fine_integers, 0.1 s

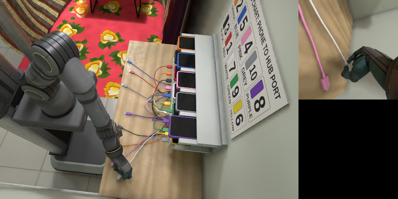R 371 -260 24, -20 -47 -86, 85 -52 8, 3, tips 14 27 90, 15 48 91, 6 37 55. Base. Camera 459 -325 832, -1 46 -89, 99 10 4
37138,-25952,2431,24163,13227,-5924,344,1433,2652,8980,1527,4841,9148,559,3670,5547,0,0,0

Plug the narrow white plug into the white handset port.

37149,-24664,4372,24375,12917,-5993,0,1446,2977,8862,1521,4483,8974,556,3670,5530,-5,1,1
